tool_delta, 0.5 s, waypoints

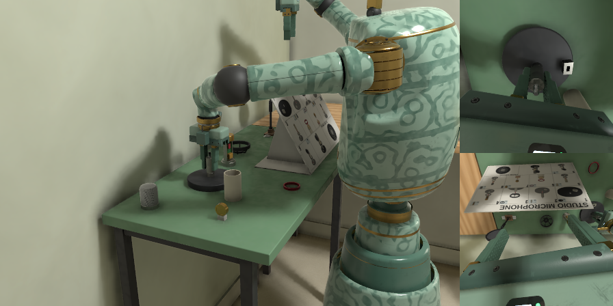R 193 118 1507, 0 100 0, -26 0 -96, 110. L -75 471 1249, -2 100 0, 87 2 -49, 24. Base. Camera 528, -1 33 94, 100 3 0

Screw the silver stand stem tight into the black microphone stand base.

R500500500 L500500500500500558494 B500500500
